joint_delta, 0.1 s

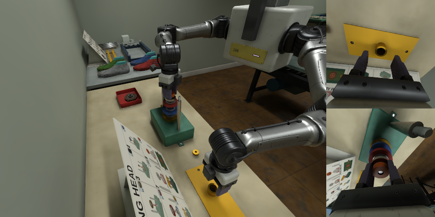R joints 89 12 -89 77 89 -91 -51, 580 -4 212, 0 0 -100, -90 -43 0, 36. L joints 68 39 -72 65 73 -86 12, 639 348 74, 0 0 -100, 19 98 0, 58. Torso joints 309. Base. Camera 907 492 572, -40 -69 -60, -85 52 -4

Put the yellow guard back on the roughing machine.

R494497510498492494797490 L501500500499500499499500 B500500500
